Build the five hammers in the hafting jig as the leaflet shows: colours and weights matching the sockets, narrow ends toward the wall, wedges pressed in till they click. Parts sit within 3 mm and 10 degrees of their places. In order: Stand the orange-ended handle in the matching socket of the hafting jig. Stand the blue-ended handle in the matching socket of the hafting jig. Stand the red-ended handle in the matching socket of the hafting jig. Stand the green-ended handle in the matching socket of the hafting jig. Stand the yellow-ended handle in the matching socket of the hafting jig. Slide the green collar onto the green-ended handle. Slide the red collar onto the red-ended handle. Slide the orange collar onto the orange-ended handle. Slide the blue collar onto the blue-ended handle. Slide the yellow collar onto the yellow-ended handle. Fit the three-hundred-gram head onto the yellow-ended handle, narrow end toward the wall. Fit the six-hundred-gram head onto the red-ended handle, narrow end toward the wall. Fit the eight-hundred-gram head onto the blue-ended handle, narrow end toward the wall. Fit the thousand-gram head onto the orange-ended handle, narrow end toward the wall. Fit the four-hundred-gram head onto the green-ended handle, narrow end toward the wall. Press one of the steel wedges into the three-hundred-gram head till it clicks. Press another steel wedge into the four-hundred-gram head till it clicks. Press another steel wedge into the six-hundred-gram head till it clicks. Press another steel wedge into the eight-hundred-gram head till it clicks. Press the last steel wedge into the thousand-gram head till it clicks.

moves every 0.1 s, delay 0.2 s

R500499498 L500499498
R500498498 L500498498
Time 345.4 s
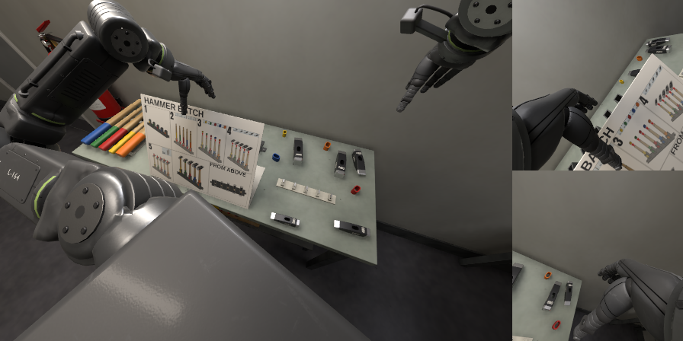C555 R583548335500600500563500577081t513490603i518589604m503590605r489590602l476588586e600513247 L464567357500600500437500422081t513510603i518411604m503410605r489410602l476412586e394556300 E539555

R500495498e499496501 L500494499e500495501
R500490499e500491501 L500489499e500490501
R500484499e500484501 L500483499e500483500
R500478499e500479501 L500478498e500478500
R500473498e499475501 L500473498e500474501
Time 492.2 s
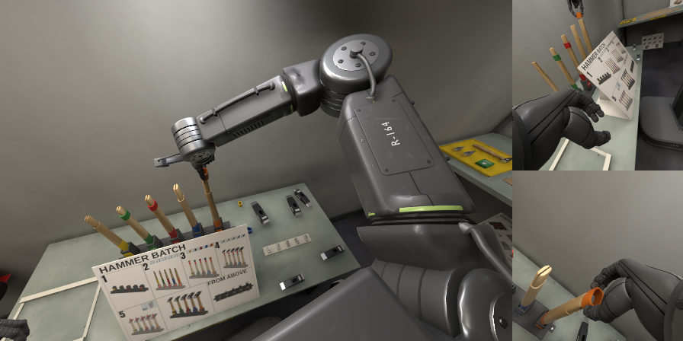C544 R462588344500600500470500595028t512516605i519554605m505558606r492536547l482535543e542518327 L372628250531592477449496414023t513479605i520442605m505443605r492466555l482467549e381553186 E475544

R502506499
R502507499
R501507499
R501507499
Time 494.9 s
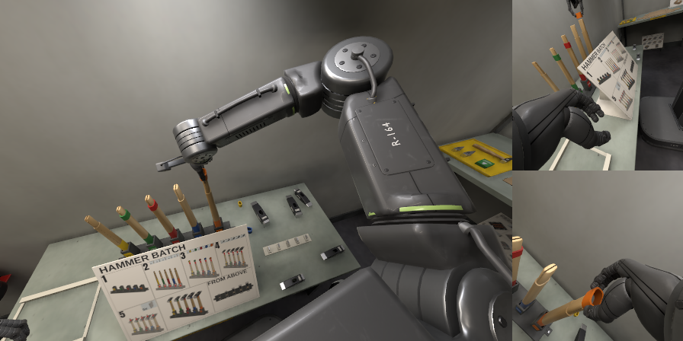C544 R461588343501600503461498592028t512516604i519554605m505558605r492536547l482535543e543519327 L372628250531592477449496414023t513479605i520442605m505443605r492466555l482467549e381553186 E475544

R501501499500501498500
R500503499
R500506499
R501506499500500499500
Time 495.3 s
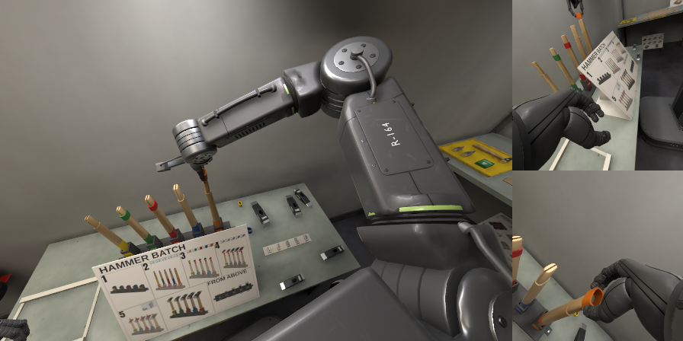C544 R461588343502600503461498592028t512516604i519554605m505558605r492536547l482535543e542519327 L372628250531592477449496414023t513479605i520442605m505443605r492466555l482467549e381553186 E475544

R502507499
R502507499
R502507499
R501506499
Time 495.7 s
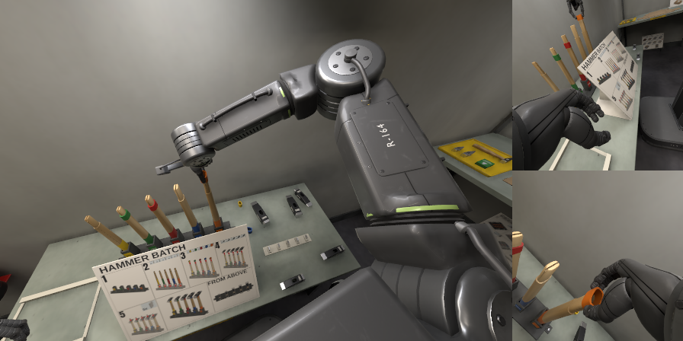C544 R461591343503600503462499592028t512516604i519554605m505558605r492536547l482535543e541520327 L372628250531592477449496414023t513479605i520442605m505443605r492466555l482467549e381553186 E475544

R501506500
R501506500
R502507500
R502507499
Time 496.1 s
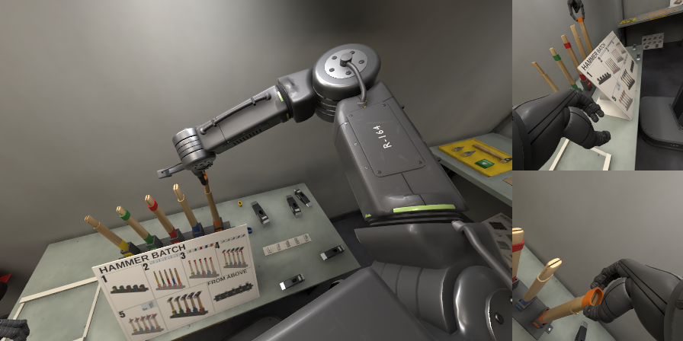C544 R461593343503600503462499592028t512516604i519554605m505558605r492536547l482535543e540521328 L372628250531592477449496414023t513479605i520442605m505443605r492466555l482467549e381553186 E475544

R502507499
R501506499
R501506499
R502507499e496502500
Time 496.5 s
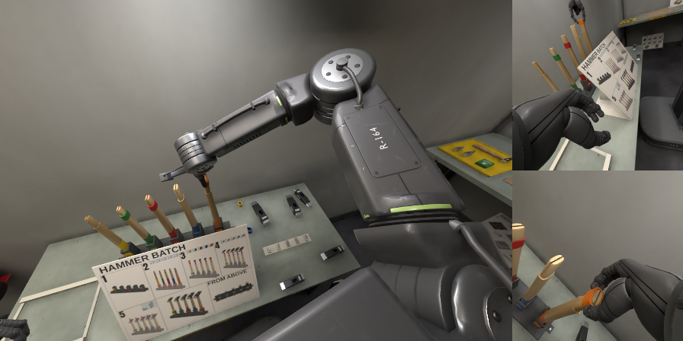C544 R461596343503600503462499592028t512516604i519554605m505558605r492536547l482535543e540523328 L372628250531592477449496414023t513479605i520442605m505443605r492466555l482467549e381553186 E475544

R502507500
R502507500
R502506500
R502507499
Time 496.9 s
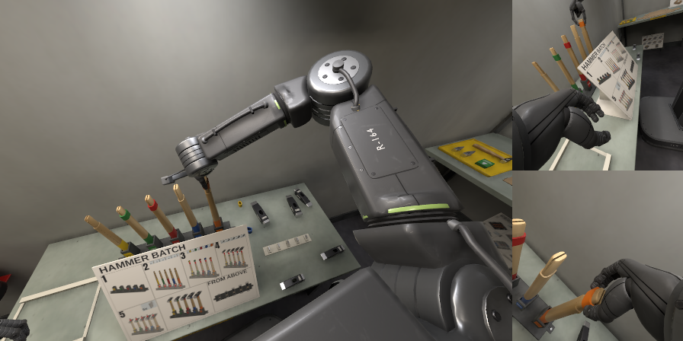C544 R461598343503600503462499592028t512516604i519554605m505558605r492536547l482535543e539524328 L372628250531592477449496414023t513479605i520442605m505443605r492466555l482467549e381553186 E475544

R502507499
R501507499
R501506499
R501506500
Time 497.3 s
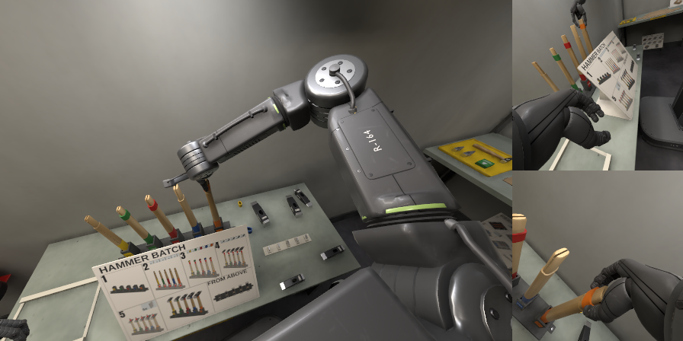C544 R461600343503600503462499592028t512516604i519554605m505558605r492536547l482535543e538525329 L372628250531592477449496414023t513479605i520442605m505443605r492466555l482467549e381553186 E475544

R502506500
R502507499
R502506499
hold
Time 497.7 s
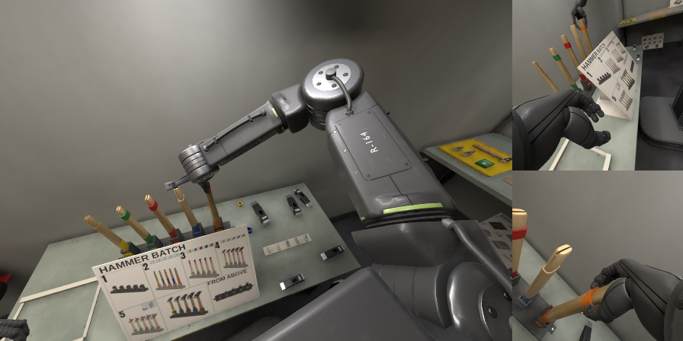C544 R461603343503600503462499592028t512516604i519554605m505558605r492536547l482535543e538526329 L372628250531592477449496414023t513479605i520442605m505443605r492466555l482467549e381553186 E475544

hold
R501499499
hold
hold
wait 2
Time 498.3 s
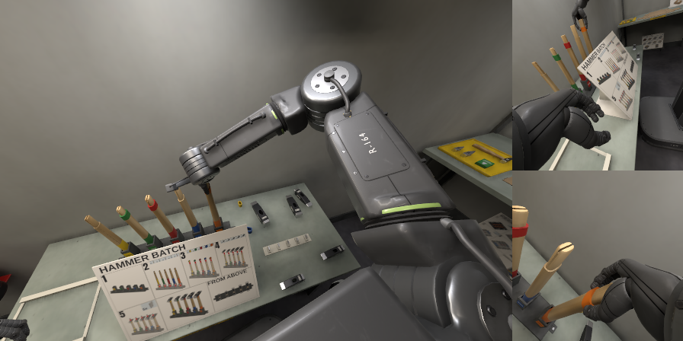C544 R461604343503600503462499592028t512516604i519554605m505558605r492536547l482535543e538527330 L372628250531592477449496414023t513479605i520442605m505443605r492466555l482467549e381553186 E475544

hold
R502499500t501510498i500497499m500493497
Rt500502500i500499500m500498500
Rt500499500i500501500m500501500
R501497500t500499500i500502500m500502500
R501491499t500499500i500502500m500502500
R501483499t500498500i500503500m500502500
R502475499t500497500i500504500m500503500
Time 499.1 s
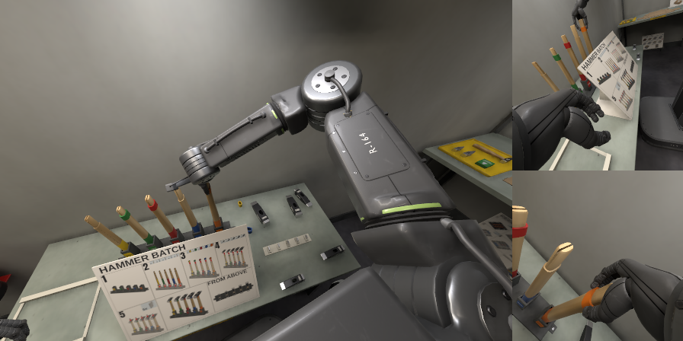C544 R461604343503600503462499592031t512514605i520555605m505559606r492536547l482535543e538527329 L372628250531592477449496414023t513479605i520442605m505443605r492466555l482467549e381553186 E475544

R502468500t500498500i500506500m500504500r500500501l500500501
R502464500t500501500i500505500r500497503l500500503
R501464499t500503500i500504500r500498505l501498504e506481493
R501468499r500499503l500499503
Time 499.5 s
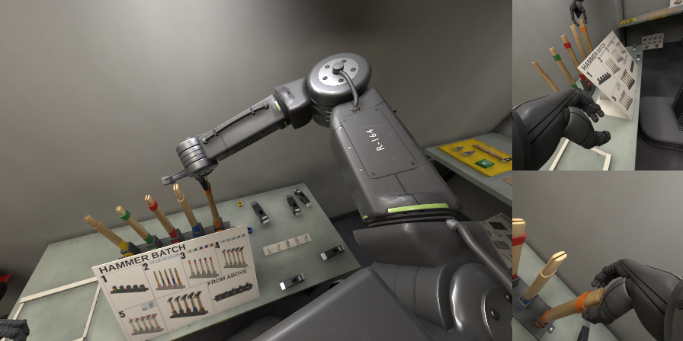C544 R461596343503600503462499592037t512511605i520560605m505563606r492536547l482535543e540524328 L372628250531592477449496414023t513479605i520442605m505443605r492466555l482467549e381553186 E475544

R501475499r500500502
R502485500r500501503l500499502
R502492500l501499503
Rr500500503
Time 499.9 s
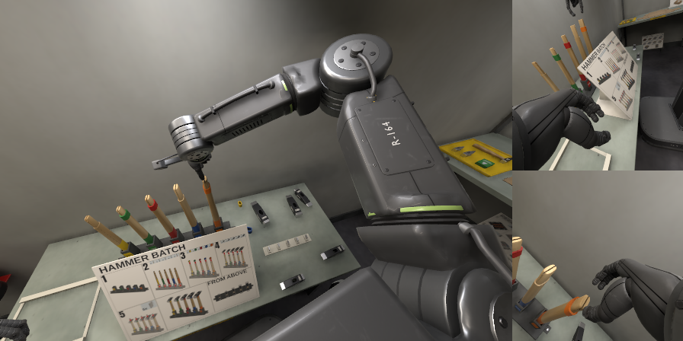C544 R461585343503600503462499592038t512514605i520564605m505564606r492534551l482534547e542518326 L372628250531592477449496414023t513479605i520442605m505443605r492466555l482467549e381553186 E475544

hold
hold
B500500503
B499498514
B499496529
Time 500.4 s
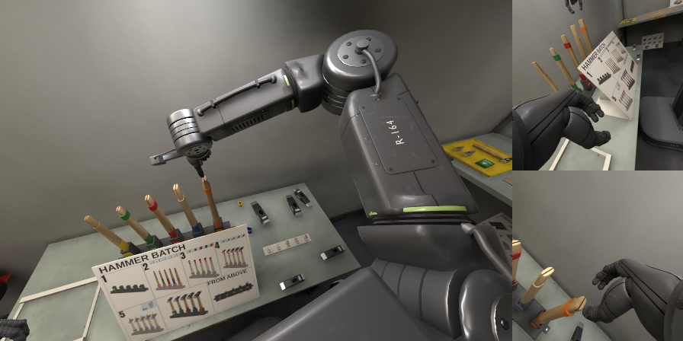C544 R461583343503600503462499592037t512514605i520564605m505564606r492534555l482533550e542517326 L372628250531592477449496414023t513479605i520442605m505443605r492466555l482467549e381553186 E475544

B498493544
B497492557
B497491567
B497490574
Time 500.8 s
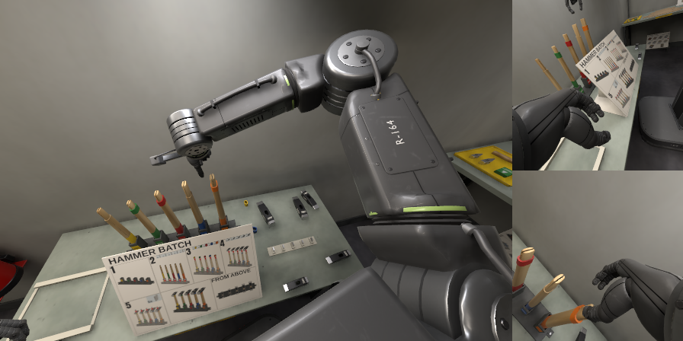C544 R461584343503600503462499592037t512514605i520564605m505564606r492534555l482533550e541517327 L372628250531592477449496414023t513479605i520442605m505443605r492466555l482467549e382553184 E475544

B497489577
B496489577
B497489572
B497491565
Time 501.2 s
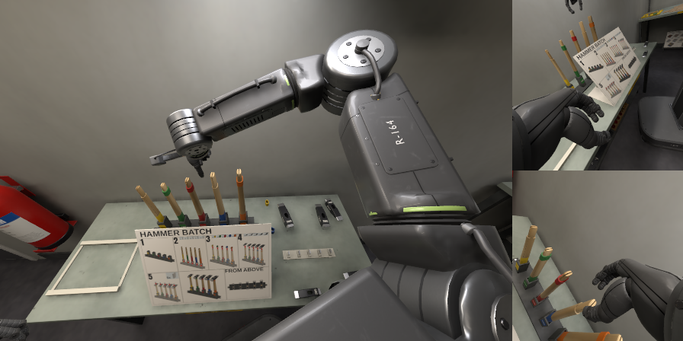C544 R461584343503600503462499592037t512514605i520564605m505564606r492534555l482533550e543517326 L372628250531592477449496414023t513479605i520442605m505443605r492466555l482467549e381553186 E475544

B498492555
R501500500 B498494542
B499496526
B499499511
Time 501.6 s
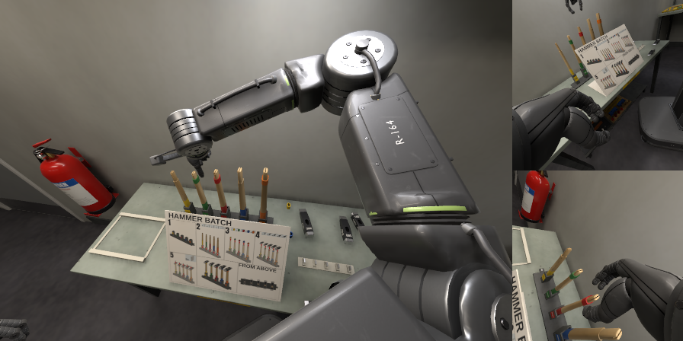C544 R461583343503600503462499592037t512514605i520564605m505564606r492534555l482533550e541517327 L372628250531593477449496414023t513479605i520442605m505443605r492466555l482467549e382553184 E475544

hold
hold
R502498499t500501500m500499500
R506490499499497500500
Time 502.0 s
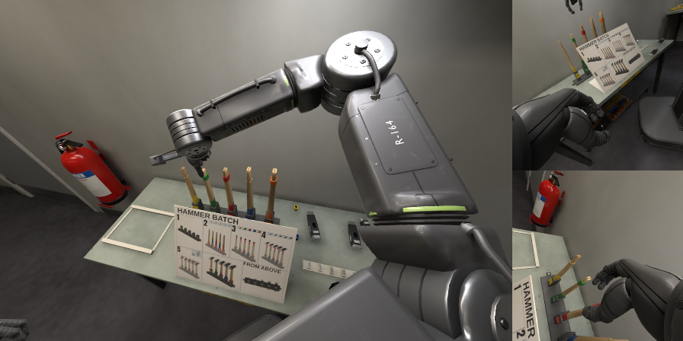C544 R461584343503600503462499592037t512514605i520564605m505564606r492534555l482533550e542517326 L372628250531592477449496414023t513479605i520442605m505443605r492466555l482467549e381553186 E475544

R511481498498493499500
R519475497496487498500
R526473495495482498500i500499500
R532476494494479498500
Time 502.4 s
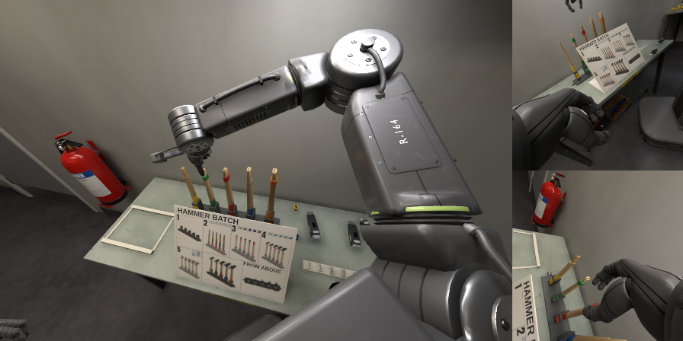C544 R462582343503600502460499592036t512515605i520564605m505564606r492534555l482533550e545516326 L372628250531592477449496414023t513479605i520442605m505443605r492466555l482467549e381553186 E475544

R535480492493477498500
R537485491493477498500
R538488490493477498500e546510494
R540492489494477499500e546513492
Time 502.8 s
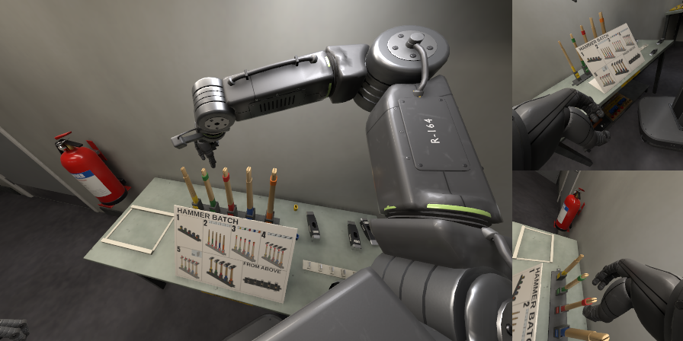C544 R472573341506600497439506579036t512515605i520563605m505563606r492534555l482533550e559516325 L372628250531592477449496414023t513479605i520442605m505443605r492466555l482467549e381553186 E475544

R542495488494477500500e546517491
R545501487495477500500e548521489
R546506486495476501500
R548513485496476501500
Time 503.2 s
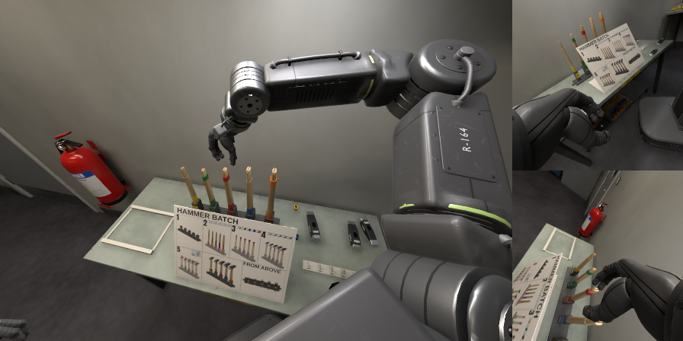C544 R483570338509599492422512562036t512515605i520563605m505563606r492534555l482533550e576520322 L372628250531592477449496414023t513479605i520442605m505443605r492466555l482467549e381553186 E475544

R549519485498476502500
R549527485499476502500
R549535486500476503500
R548544489501477503500
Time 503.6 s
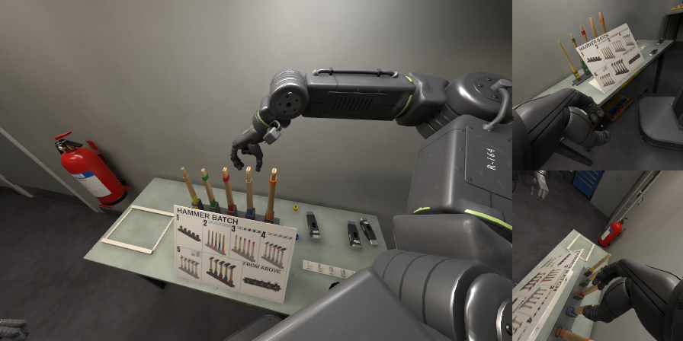C544 R498572333510599491408513537036t512515605i520563605m505563606r492534555l482533550e592530317 L372628250531592477449496414023t513479605i520442605m505443605r492466555l482467549e381554186 E475544

R546551492502478504500
R542555495503479504500
R538558497503479503500
R534559500503479503500
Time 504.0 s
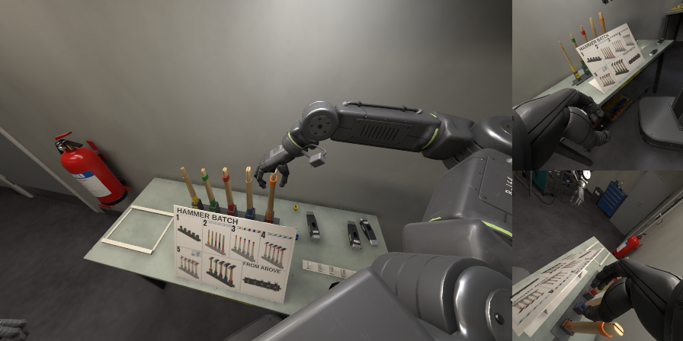C544 R516587329507600495401508507036t512515605i520563605m505563606r492534555l482533550e606543307 L372628250531592477449496414023t513479605i520442605m505443605r492466555l482467549e380554186 E475544

R532561503503479502500
R530562505502480502500
R528563506502480502500
R526563508501479502500
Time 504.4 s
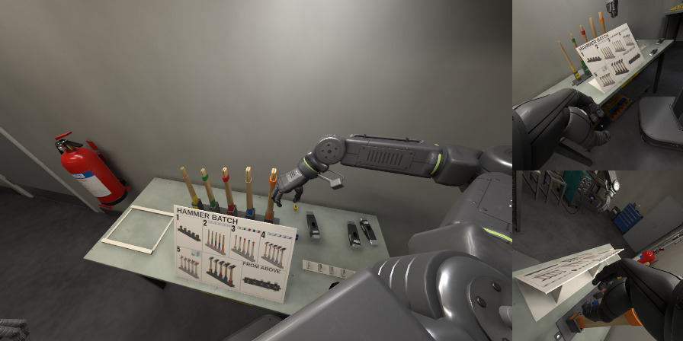C544 R528607329504600499402503483036t512515605i520563605m505563606r492534555l482533550e612550300 L372628250531593477449496414023t513479605i520442605m505443605r492466555l482467549e380554187 E475544

R524563509501478502500
R522564510501478501500
R521564510501478501500e472513531
R519564510500477500500e467519532
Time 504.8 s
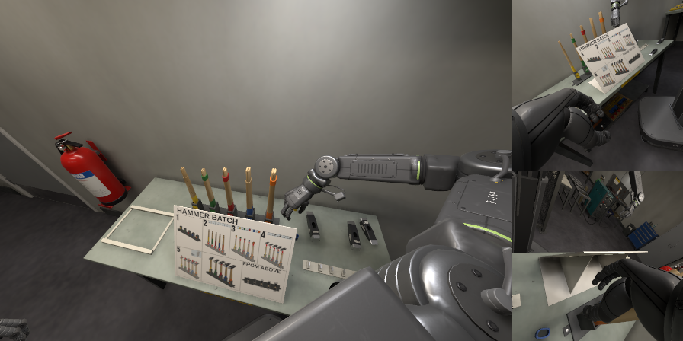C544 R537629332501600501409501459036t512515605i520563605m505563606r492534555l482533550e610553303 L372628250530593477449496414023t513479605i520442605m505443605r492466555l482467549e380554187 E475544

R517564511500477500500e463525531
R514564509500477500500e460533528
R511561507500478500500e459536523
R507550504500482500500
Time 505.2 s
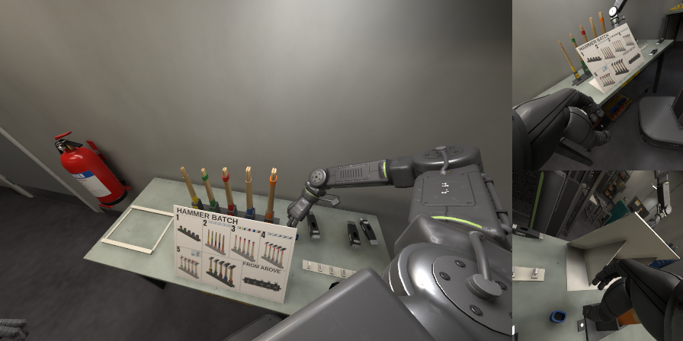C544 R544652335500600500423500436036t512515605i520563605m505563606r492534555l482533550e599559314 L372628250530593477449496414023t513479605i520442605m505443605r492466555l482467549e380554186 E475544

R503538502501486499500
R501522500501492499500
hold
hold
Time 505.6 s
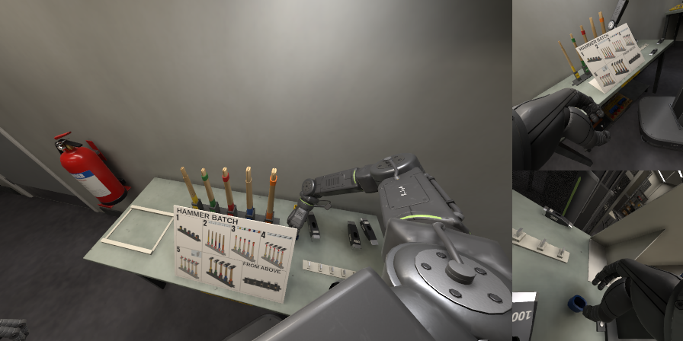C544 R547671337499600499439499421036t512515605i520563605m505563606r492534555l482533550e587571320 L372628250530593477449496414023t513479605i520442605m505443605r492466555l482467549e380553186 E475544

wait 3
R500500500
hold
R500499500
R500499500
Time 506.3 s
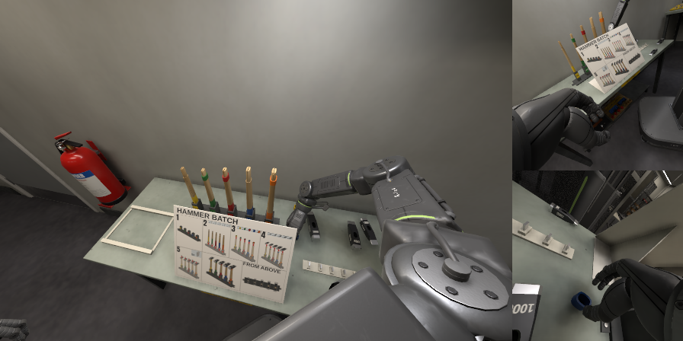C544 R547673337500600499442500419036t512515605i520563605m505563606r492534555l482533550e585573320 L372628250531592477449496414023t513479605i520442605m505443605r492466555l482467549e380553186 E475544

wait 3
R502509499
R503518499t500503500i500497500m500497500
R503524499500501501500t500505500i500495500m500494500
R502522499t500505500i500495500
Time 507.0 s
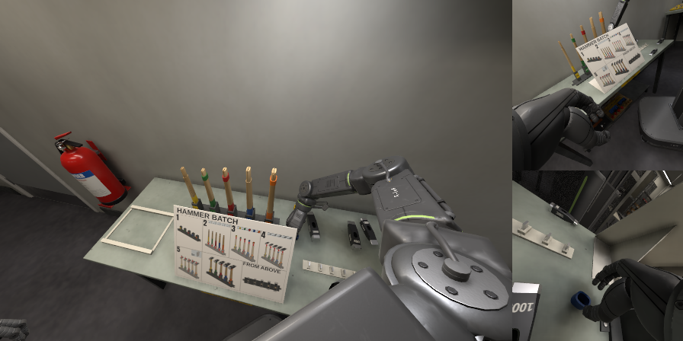C544 R546673338500600500442500419036t512515605i520563605m505563606r492534555l482533550e585573321 L372628250531592477449496414023t513479605i520442605m505443605r492466555l482467549e380553186 E475544

R501515499t500505500i500495500m500494500
R501507499501500500500t500505500i500495500m500494500
Rt500505500i500495500m500494500
Rt500505500i500495500m500494500
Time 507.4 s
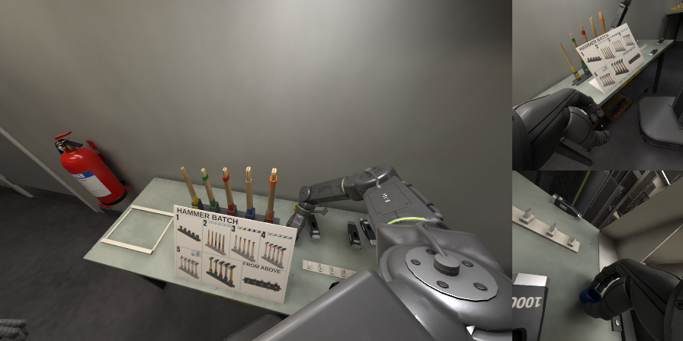C544 R547681337500600499441499419026t513520605i520558605m505558606r492534555l482533550e581579320 L372628250531592477449496414023t513479605i520442605m505443605r492466555l482467549e380553186 E475544

Rt500503499i500499500m500498499
R501498500t501508498i499497499m500497498r500500499l500500499
R500489500t501514496i499495498m500494497r500500497l500500498
R500476499500502500500t501515496i499494498m500493497
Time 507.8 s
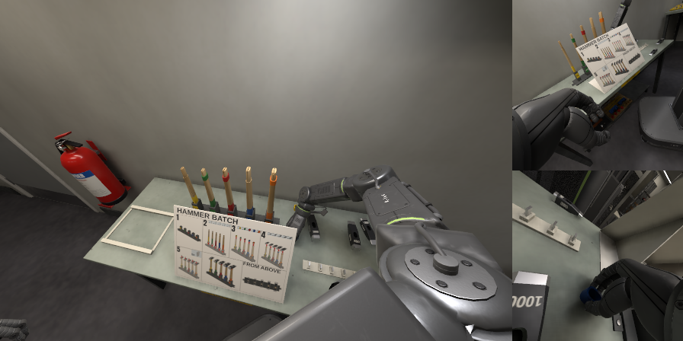C544 R547682337500600500441500419019t513522605i520554606m505553606r492534555l482533550e581580320 L372628250531592477449496414023t513479605i520442605m505443605r492466555l482467549e380553186 E475544

R497459499500508500500t501515496i499493498m500492497l501500498
R494446498500515499500r499500498l501500498e532461494
R489437496500520499500r499500498e535458490
R485434493500522499500r500500498l500500498e535459485
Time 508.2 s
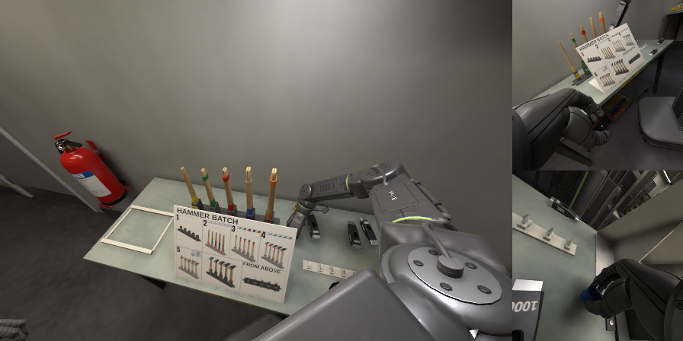C544 R547677337500600500440500420017t513524605i520554605m505553606r492534553l482533548e586574319 L372628250531592477449496414023t513479605i520442605m505443605r492466555l482467549e380553186 E475544

R482433491500522499500
R480433489500521499500r500500498l500500498
R478434488500520499500
R477434487500519500500
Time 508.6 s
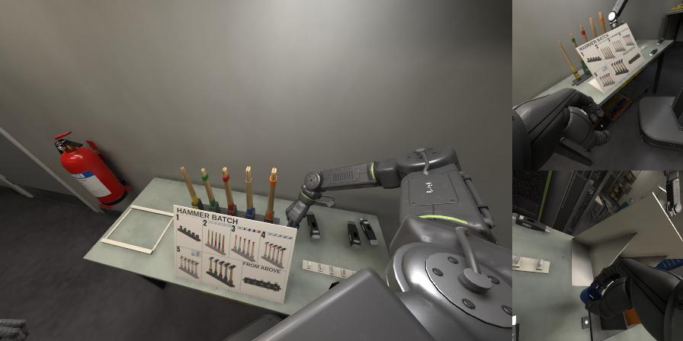C544 R542653336502600501422502438017t513523605i520553605m506553606r492534550l482533546e598560315 L372628250531592477449496414023t513479605i520442605m505443605r492466555l482467549e380554186 E475544

R475435487500517500500r500501499l500501499
R474435488501516500500
R473436489501515499500
R471437492501515499500
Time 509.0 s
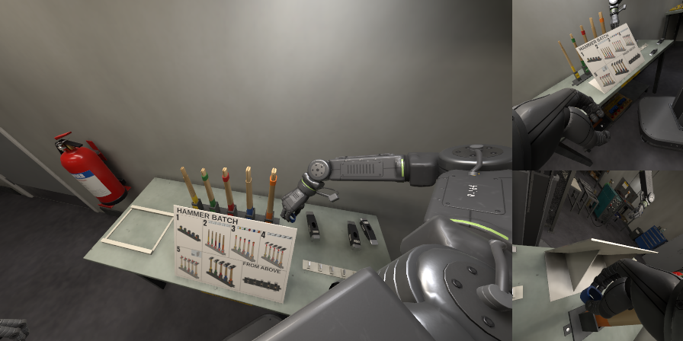C544 R534630332503600502410504457017t513523605i520553605m506553606r492534549l482533544e607553306 L372628250531592477449496414023t513479605i520442605m505443605r492466555l482467549e380554186 E475544

R468438496501515500500r500501499l500501499e495485505
R465440501501515501500e489481512
R462444510501515502500
R460451519501516502500
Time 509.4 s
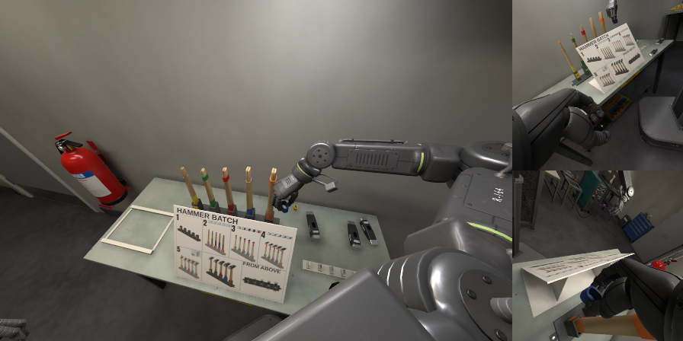C544 R524609330505600503404505474017t513523605i520553605m506553606r492535548l482534543e609550305 L372628250531592477449496414023t513479605i520442605m505443605r492466555l482467549e380554187 E475544

R458461532500518502500
R458472542499519503500
R462486549499519503500
R467497552499519504500e464489524
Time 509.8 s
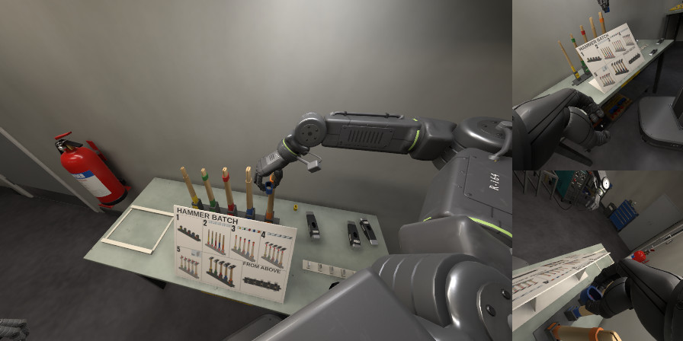C544 R512593334504600503401504490017t513523605i520553605m506553606r492536547l482535543e601542312 L372628250531592477449496414023t513479605i520442605m505443605r492466555l482467549e380554187 E475544

R476505544499516503500e472495518
R484509533500513502500e478497513
R492508519501508501500
R498504509501504501500
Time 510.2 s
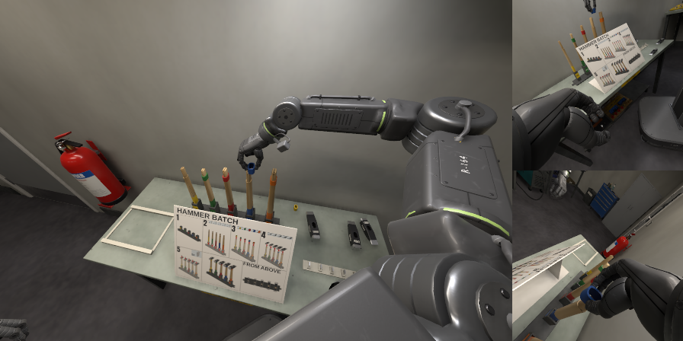C544 R498588352501600500401501515017t513523605i520553605m506553606r492536547l482535543e589538321 L372628250531592477449496414023t513479605i520442605m505443605r492466555l482467549e381553186 E475544

R501501502
hold
hold
hold
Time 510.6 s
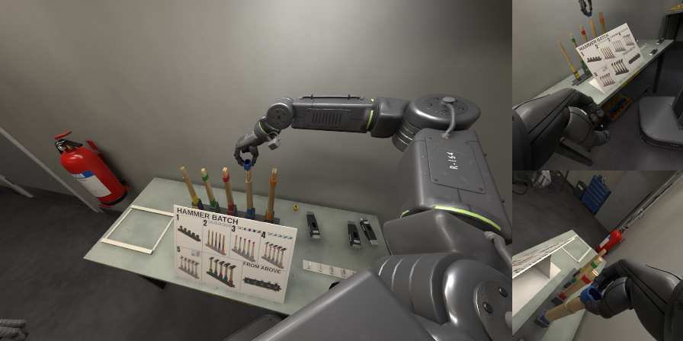C544 R496590357500600500402500521017t513523605i520553605m506553606r492536547l482535543e586538323 L372628250531592477449496414023t513479605i520442605m505443605r492466555l482467549e381553186 E475544

hold
hold
R502500499
hold
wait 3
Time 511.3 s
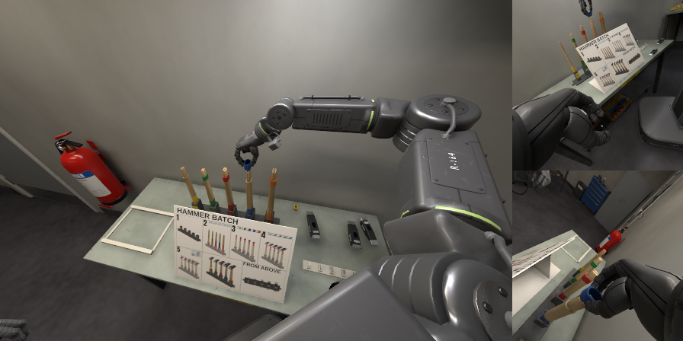C544 R496590357500600500402500521017t513523605i520553605m506553606r492536547l482535543e586538323 L372628250531592477449496414023t513479605i520442605m505443605r492466555l482467549e381553186 E475544

R502500498499500500500
R503500498
R503502498
R502504499499500501500
R502506499
R501506499
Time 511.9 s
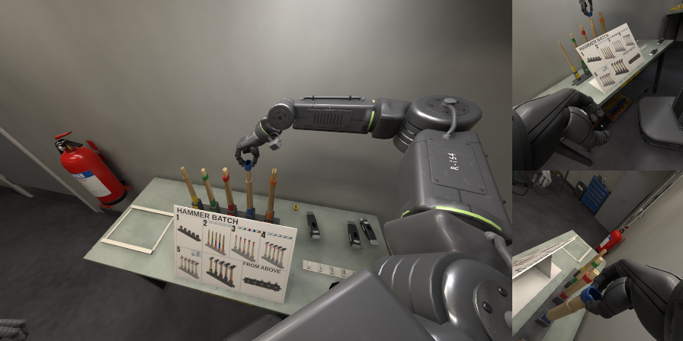C544 R496591357500600499402500521017t513523605i520553605m506553606r492536547l482535543e587538322 L372628250531592477449496414023t513479605i520442605m505443605r492466555l482467549e381553186 E475544

R501506499
R501506499
R501507499
R501507499
